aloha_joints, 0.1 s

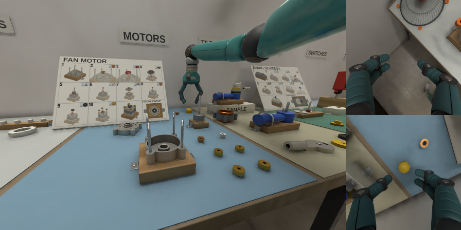R joints 79 75 -39 52 79 -97 -38, 569 -551 67, 1 0 -100, 85 53 1, 48, tips 0 -33 145, 12 32 147, -12 32 147. L joints 60 109 -27 87 -90 84 -69, 493 599 220, 29 26 -92, 29 -94 -17, 60, tips 0 39 145, 12 -38 147, -12 -38 147. Torso joints 407. Base. Head -42 16. Camera 168 -63 163, 71 -64 -27, -67 -74 0
[1.049, 1.901, -0.464, 1.522, -1.565, 1.471, -1.205, 0.47, 0.000, 0.039, 0.145, 0.012, -0.038, 0.147, -0.012, -0.038, 0.147, 1.385, 1.302, -0.681, 0.906, 1.375, -1.699, -0.664, 0.38, 0.000, -0.033, 0.145, 0.012, 0.032, 0.147, -0.012, 0.032, 0.147, 0.407, 0.000, 0.000, 0.000, -0.734, 0.278]

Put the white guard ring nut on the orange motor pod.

[1.050, 1.901, -0.464, 1.522, -1.566, 1.472, -1.204, 0.48, 0.000, 0.040, 0.145, 0.012, -0.038, 0.146, -0.012, -0.038, 0.146, 1.345, 1.305, -0.671, 0.949, 1.385, -1.677, -0.634, 0.38, 0.000, -0.033, 0.145, 0.012, 0.032, 0.147, -0.012, 0.032, 0.147, 0.407, 0.000, 0.000, 0.000, -0.733, 0.278]
